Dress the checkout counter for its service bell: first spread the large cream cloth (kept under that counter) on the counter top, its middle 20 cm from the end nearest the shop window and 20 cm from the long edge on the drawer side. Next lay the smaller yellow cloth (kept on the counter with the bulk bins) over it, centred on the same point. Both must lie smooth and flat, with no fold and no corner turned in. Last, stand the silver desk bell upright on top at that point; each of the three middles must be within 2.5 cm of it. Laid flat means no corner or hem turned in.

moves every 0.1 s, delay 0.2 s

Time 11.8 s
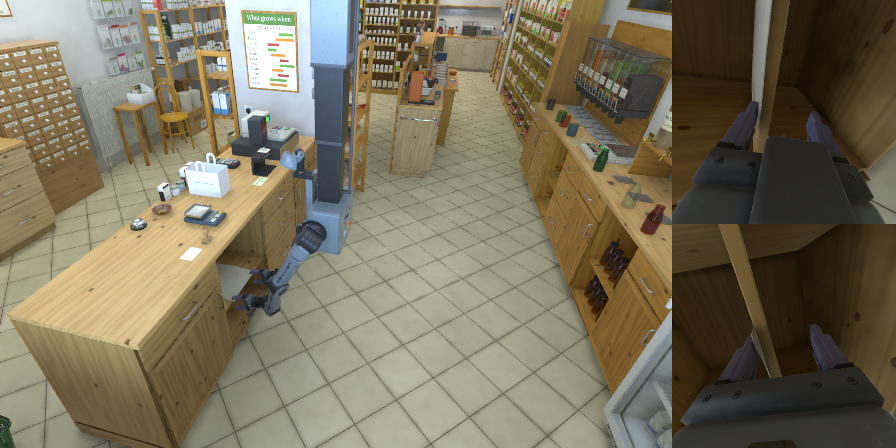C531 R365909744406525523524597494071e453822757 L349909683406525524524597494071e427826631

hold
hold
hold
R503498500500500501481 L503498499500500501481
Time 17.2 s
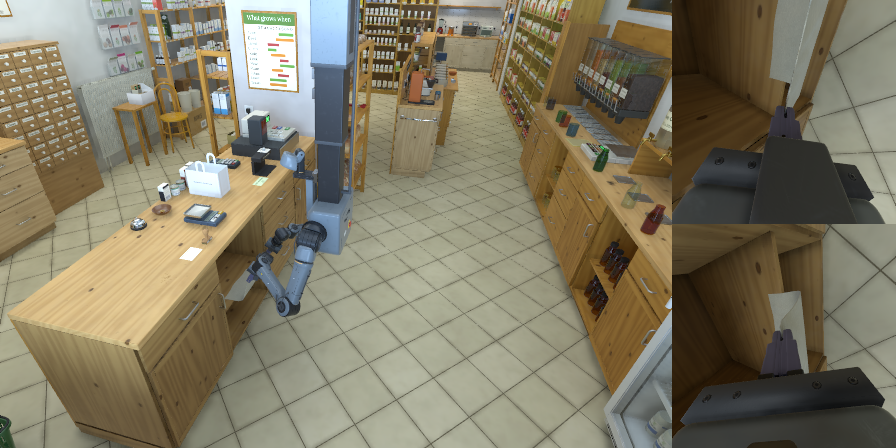C531 R392858738446583514581556480002e492827785 L377858676446583514581556480002e444827595

R501495500 L501496500e497493498
R500491500e500491501 L500492500e500491499
R500488500e500488501 L500488500e501488500
R500484500e500484501 L500484500e500484500
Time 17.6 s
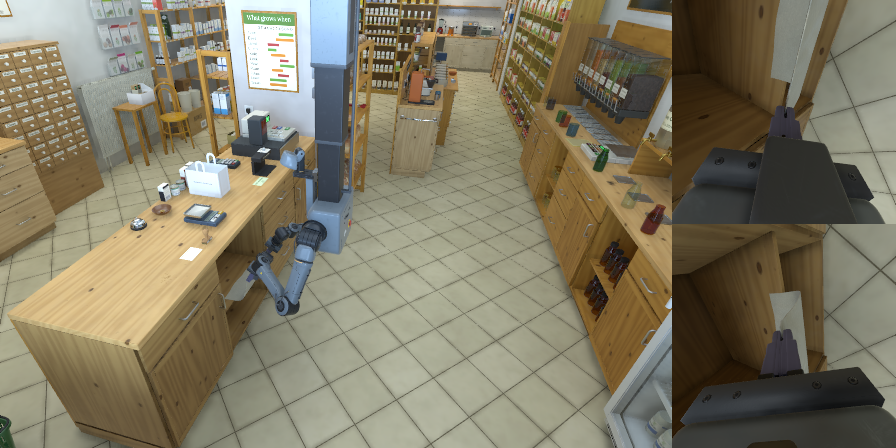C531 R392856738446583514581556480002e492826786 L377856676446583514580556480002e443825595

R500480500e500481500 L500480500e501482501
R500478500e500480499 L500477500e505484506
R500474500e500481497 L500474500e511488512
R501475500e501482497 L500475500e509486509
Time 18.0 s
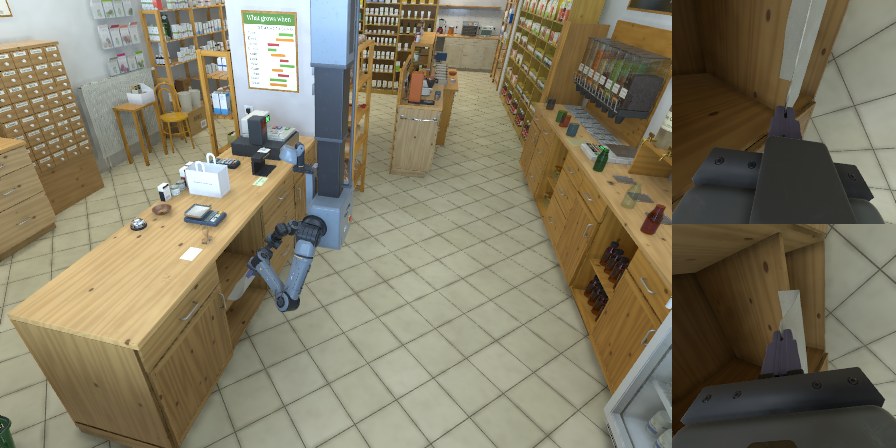C531 R392848737446583514581556480002e492819785 L377848676446583514580556480002e444818595

R500479501e500480499 L501479501e501481501
R500481500e500480500 L500480500e497478498
R499480499e500480500 L499480499e499479499
R500479500e500480500 L500480499e501480500
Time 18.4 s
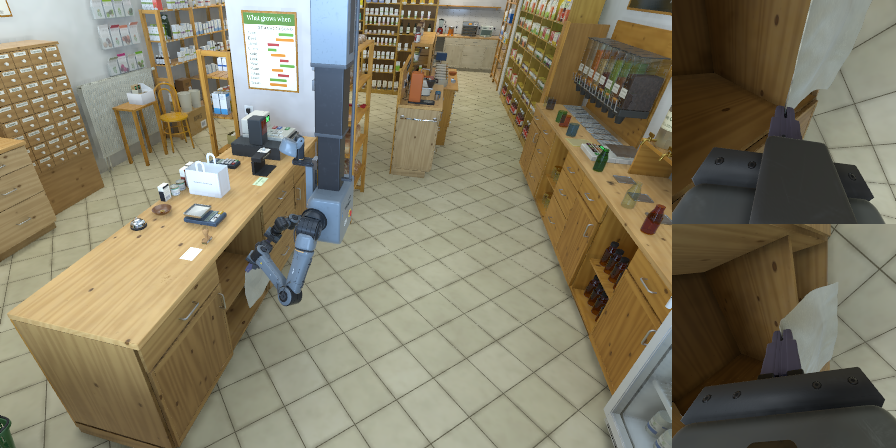C531 R392838738446583514581556480002e492810785 L377838677446583514580556480002e447811598

R501479500e500480499 L501479500e502481501
R501479500e500480499 L500479501e502480502
R500480501e500479500 L500480500e498478499
R499480500e500480499 L500480500e498478498
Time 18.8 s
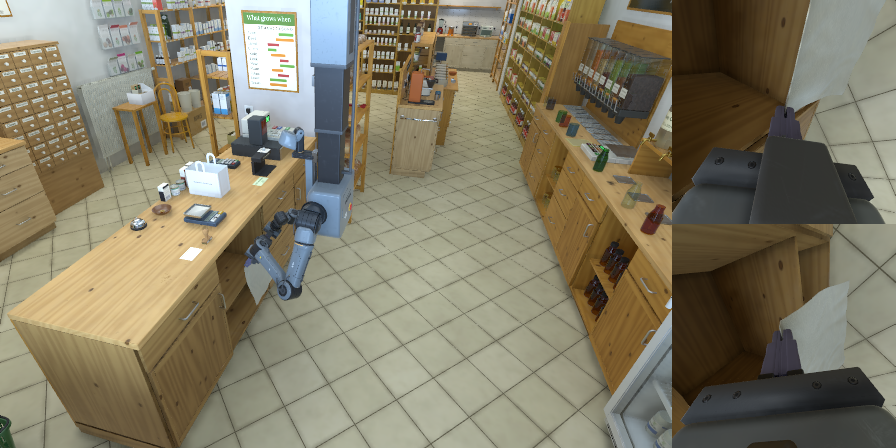C531 R392828737446583514581556480002e492800785 L377828676446583514580556480002e447802598

R499479499e500480499 L499478500e502480501
R500478500e500480499 L500478500e503481502
R501478501e500479500 L501478500e501480501
R500479500e500479500 L500479500e500480501
